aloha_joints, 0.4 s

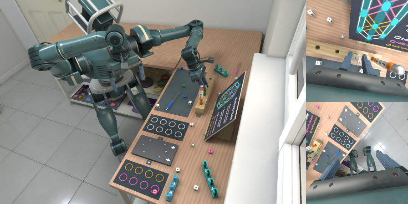R joints 134 13 -102 79 -48 98 -116, 416 -17 1100, 0 0 -100, 0 -100 0, 110. L joints 82 80 -78 126 67 -92 83, 410 383 872, 32 25 -91, 62 -78 0, 30. Torso joints 272. Base. Camera 1105 -186 1638, -68 25 -69, 46 88 -13
[1.425, 1.399, -1.358, 2.205, 1.176, -1.600, 1.456, 0.27, 2.334, 0.219, -1.779, 1.373, -0.840, 1.702, -2.019, 1.00, 0.272, 0.000, 0.000, 0.000]

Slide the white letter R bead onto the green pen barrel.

[1.480, 1.384, -1.382, 2.155, 1.214, -1.621, 1.451, 0.28, 2.332, 0.220, -1.780, 1.376, -0.841, 1.699, -2.018, 1.00, 0.273, 0.000, 0.000, 0.000]
